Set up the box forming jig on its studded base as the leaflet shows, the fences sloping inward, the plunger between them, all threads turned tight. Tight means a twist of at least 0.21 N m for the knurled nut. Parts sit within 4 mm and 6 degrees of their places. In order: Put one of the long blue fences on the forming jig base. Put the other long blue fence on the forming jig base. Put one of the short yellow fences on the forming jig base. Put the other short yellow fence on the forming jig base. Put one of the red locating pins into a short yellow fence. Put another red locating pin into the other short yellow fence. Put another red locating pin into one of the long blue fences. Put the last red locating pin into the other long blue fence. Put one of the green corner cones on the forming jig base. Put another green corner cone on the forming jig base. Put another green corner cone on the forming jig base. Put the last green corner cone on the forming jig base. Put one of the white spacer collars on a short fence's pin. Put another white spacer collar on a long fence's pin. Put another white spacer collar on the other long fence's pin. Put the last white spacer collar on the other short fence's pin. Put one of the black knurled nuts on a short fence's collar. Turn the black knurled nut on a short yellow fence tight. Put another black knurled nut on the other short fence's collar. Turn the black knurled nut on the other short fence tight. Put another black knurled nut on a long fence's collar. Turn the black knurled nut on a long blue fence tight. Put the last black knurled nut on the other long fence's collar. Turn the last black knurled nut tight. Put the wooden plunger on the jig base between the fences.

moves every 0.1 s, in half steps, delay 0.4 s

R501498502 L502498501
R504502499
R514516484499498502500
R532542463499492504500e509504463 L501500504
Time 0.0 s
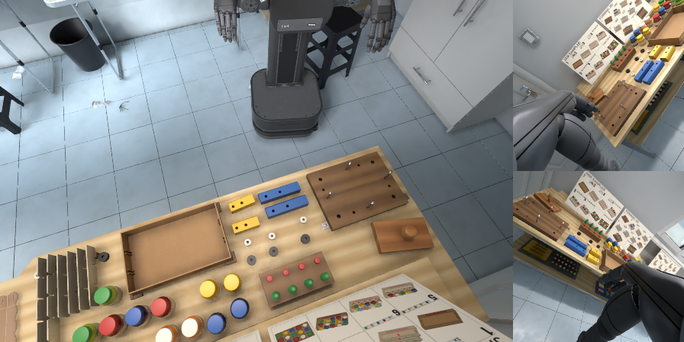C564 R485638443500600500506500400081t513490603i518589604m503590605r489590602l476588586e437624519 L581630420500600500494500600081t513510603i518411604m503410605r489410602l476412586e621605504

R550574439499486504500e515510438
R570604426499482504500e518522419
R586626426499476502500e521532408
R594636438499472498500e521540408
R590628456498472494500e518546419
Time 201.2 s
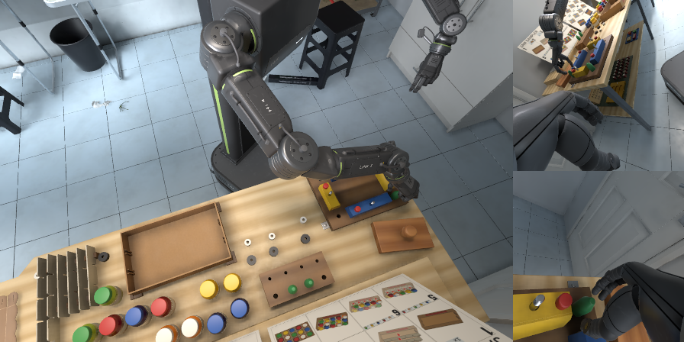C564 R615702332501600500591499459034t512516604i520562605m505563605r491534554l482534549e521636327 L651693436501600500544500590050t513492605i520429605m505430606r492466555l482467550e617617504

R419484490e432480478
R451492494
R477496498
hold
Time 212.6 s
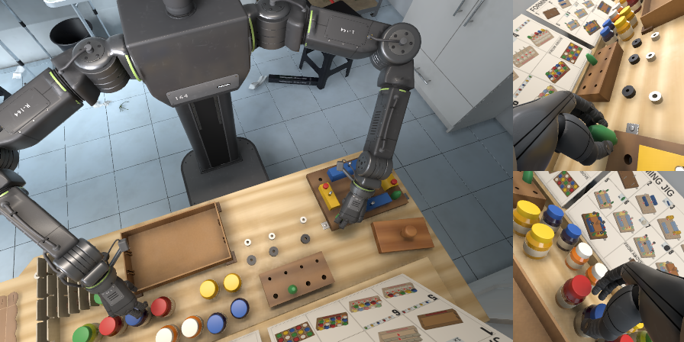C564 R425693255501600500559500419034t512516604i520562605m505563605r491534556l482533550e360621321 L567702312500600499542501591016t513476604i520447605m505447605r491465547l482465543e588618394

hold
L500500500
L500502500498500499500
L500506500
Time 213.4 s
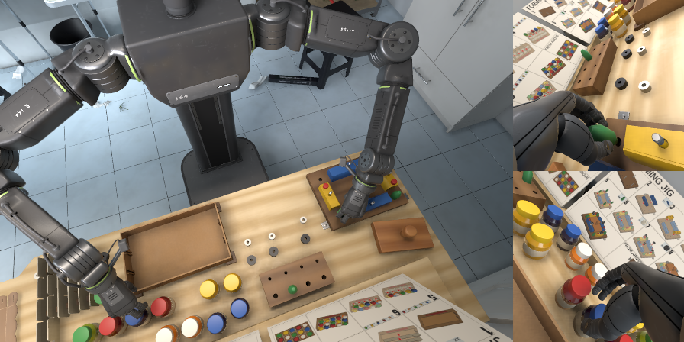C564 R425693255501600500559500419034t512516604i520562605m505563605r491534556l482533550e360621321 L569705315501600499543500590016t513476604i520447605m505447605r491465547l482465543e588619397

L501506502
L500508500
L499510502
L499512502
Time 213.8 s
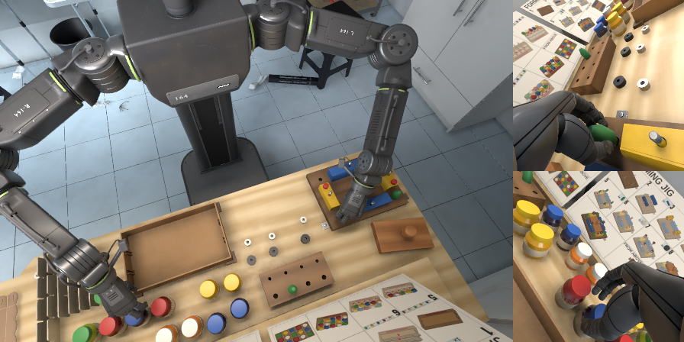C564 R425693255501600500559500419034t512516604i520562605m505563605r491534556l482533550e360621321 L569707315501600499543500590016t513476604i520447605m505447605r491465547l482465543e588620396

L499512502
L499510502
L499510502
L501508502
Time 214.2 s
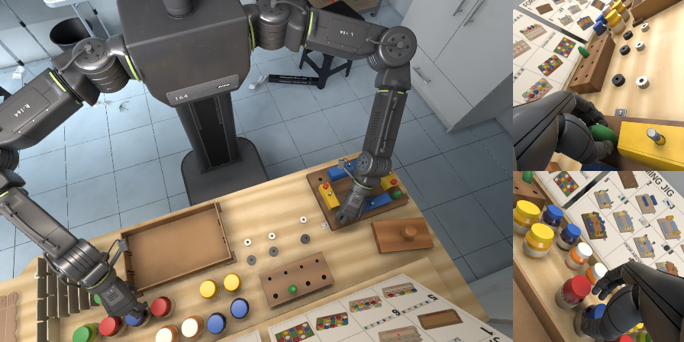C564 R425693255501600500559500419034t512516604i520562605m505563605r491534556l482533550e360621321 L569708315501600499543500590016t513476604i520447605m505447605r491465547l482465543e588621396

L500506500
L500504500
Lt501478492i498511496r500499499
hold
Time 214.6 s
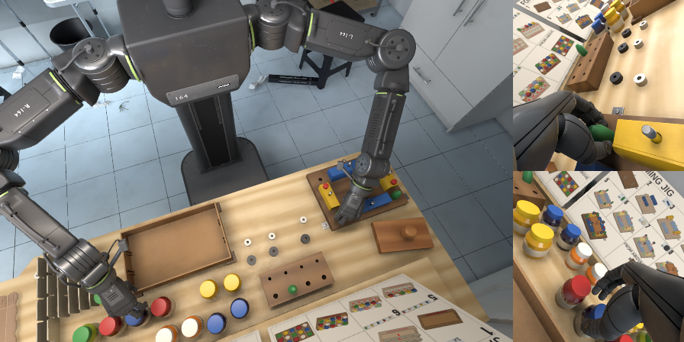C564 R425693255501600500559500419034t512516604i520562605m505563605r491534556l482533550e360621321 L569711316501600499543500590016t513476604i520447605m505447605r491465547l482465543e588622395

hold
Lt500488497i499505498m500505498
Lt501500500i501500500m500501500
Lt500501500i500499500m500499500r500501500
Lt500501500i500498500m500498500
Lt500501500m500498500
L499500502t500502500i500497500m500497500
Lt500507500i500493500m500494500r500500501l500500502
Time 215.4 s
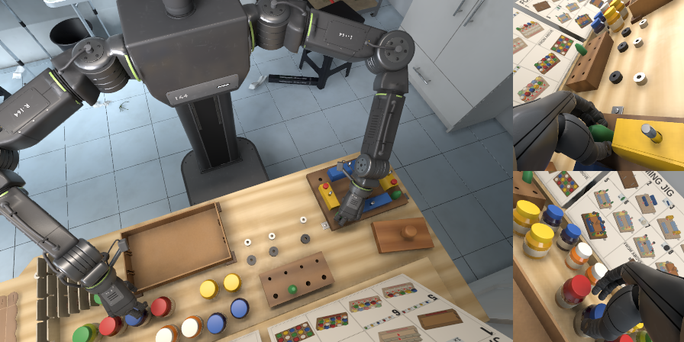C564 R425693255501600500559500419034t512516604i520562605m505563605r491534556l482533550e360621321 L569711315501600499543500590018t513477604i521447605m505446605r491464547l482465543e587623395

Lt499505500m500494500r500501505l500501503
Lr500501504l500502505
hold
L501488502m501499500r500500504l500500502
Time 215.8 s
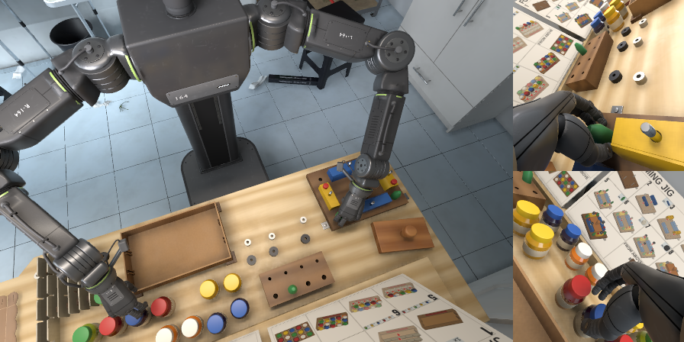C564 R425693255501600500559500419034t512516604i520562605m505563605r491534556l482533550e360621321 L569712315501600499543500590023t513479604i521444605m505443605r492465547l482465543e587623395

L499468502l501500501
L492444494500498500500r500500503l501500501
L480422478500496500500e503456495
L463418454500494500500r500500501l500500501e496456470
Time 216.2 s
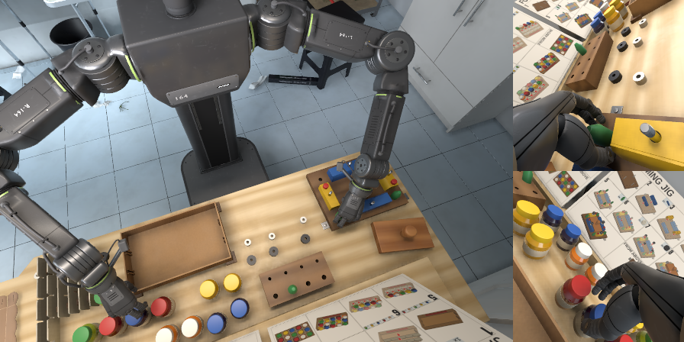C564 R425693255501600500559500419034t512516604i520562605m505563605r491534556l482533550e360621321 L569712315501600499543500590033t513484604i521438605m505438605r492466551l482467548e587623395

L443430426500494500500l500500501e487458433
L428454407500492500500
L421476396502492499500
L417488396500494500500
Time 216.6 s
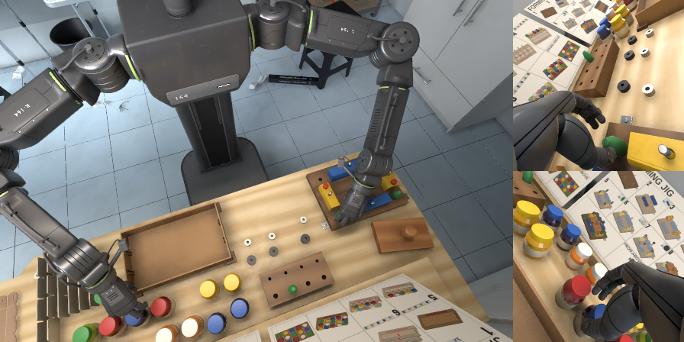C564 R425693255501600500559500419034t512516604i520562605m505563605r491534556l482533550e360621321 L568701313501600499542501591034t512484604i521438605m506437605r492466555l482467549e588619396

L417496394500494500500
L417498394498494501500e430508388
L417500394498494501500
L417500396498494501500
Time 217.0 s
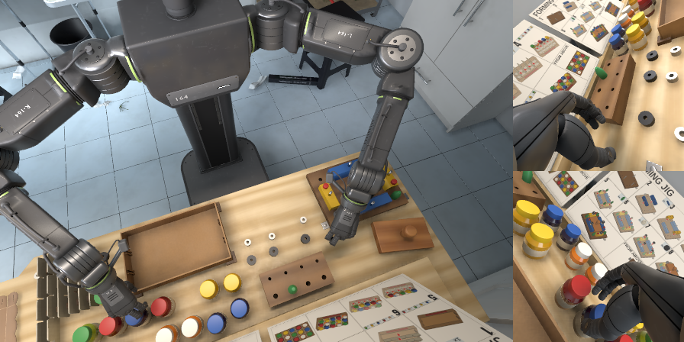C564 R425693255501600500559500419034t512516604i520562605m505563605r491534556l482533550e360621321 L555694296501600500537499593034t512484604i521438605m506437605r492466555l482467550e584613382

L420502399498494501500
L430500413498494501500
L445500430
L463500454
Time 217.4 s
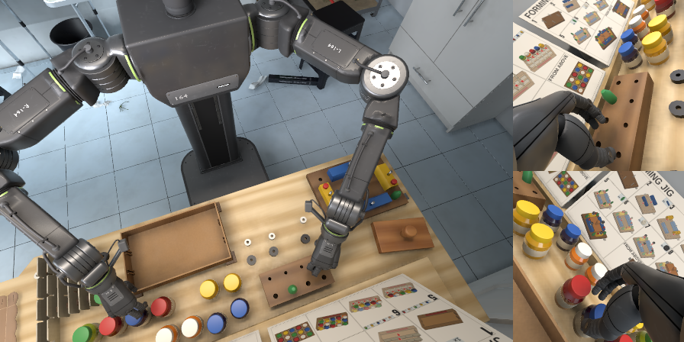C564 R425693255501600500559500419034t512516604i520562605m505563605r491534556l482533550e360620321 L540694277501600501534499594034t512484604i521438605m506437605r492466555l482467550e573613362

L482500478
hold
hold
hold
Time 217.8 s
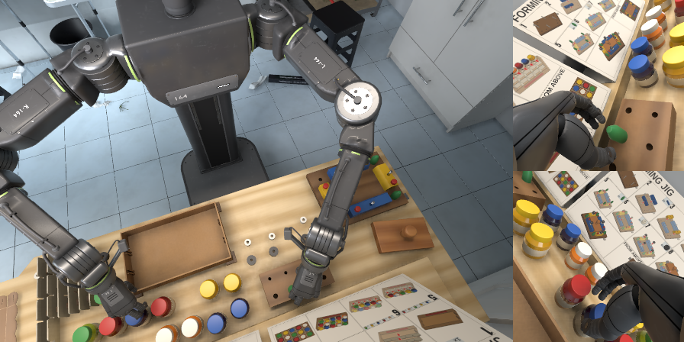C564 R425693255501600500559500419034t512516604i520562605m505563605r491534556l482533550e360620321 L528694261500600501531499595034t512484604i521438605m506437605r492466555l482467550e558619349

hold
L501500502500494500500
L501502502500488500500e490486492
L501504504500480500500
L501506504500474500500
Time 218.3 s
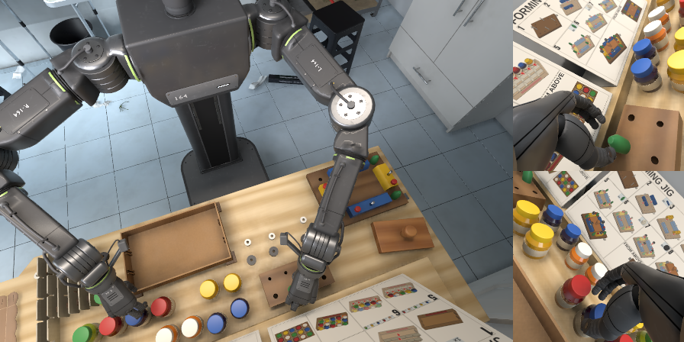C564 R425693255501600500559499419034t512516604i520562605m505563605r491534556l482533550e360620321 L527694260500600500531500595034t512484604i521438605m506437605r492466555l482467550e555620347

L501508504498470501500e490492494
L501512504498468501500e490506492
L501530504500476500500
L501544504500486500500
